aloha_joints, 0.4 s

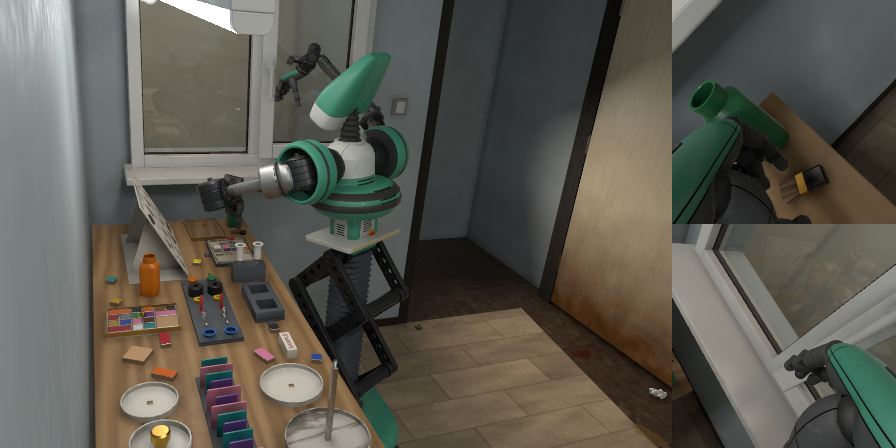R joints 108 44 -56 93 74 -108 42, 501 -202 522, 0 0 -100, 100 -1 0, 96, tips 15 -12 123, 21 106 124, 4 106 125, -13 107 122, -28 104 102. L joints 69 32 -85 88 61 -47 17, 525 13 54, -5 0 -100, -72 69 4, 30, tips 16 -16 125, 15 -78 126, 6 -43 74, -10 -41 65, -22 -39 58. Torso joints 299. Base. Camera -1104 1510 933, 57 -74 -36, -77 -63 9
[1.207, 0.560, -1.475, 1.541, 1.071, -0.824, 0.300, 0.31, 0.016, -0.016, 0.125, 0.015, -0.078, 0.126, 0.006, -0.043, 0.074, -0.010, -0.041, 0.065, -0.022, -0.039, 0.058, 1.891, 0.760, -0.984, 1.617, 1.284, -1.883, 0.734, 1.00, 0.015, -0.012, 0.123, 0.021, 0.106, 0.124, 0.004, 0.106, 0.125, -0.013, 0.107, 0.122, -0.028, 0.104, 0.102, 0.299, 0.000, 0.000, 0.000]

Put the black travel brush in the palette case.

[1.189, 0.510, -1.483, 1.476, 1.035, -0.771, 0.269, 0.31, 0.016, -0.016, 0.125, 0.015, -0.078, 0.126, 0.006, -0.043, 0.073, -0.010, -0.041, 0.066, -0.022, -0.039, 0.059, 1.891, 0.760, -0.984, 1.617, 1.284, -1.883, 0.734, 1.00, 0.015, -0.012, 0.123, 0.021, 0.106, 0.124, 0.004, 0.106, 0.125, -0.013, 0.107, 0.122, -0.028, 0.104, 0.102, 0.299, 0.000, 0.000, 0.000]
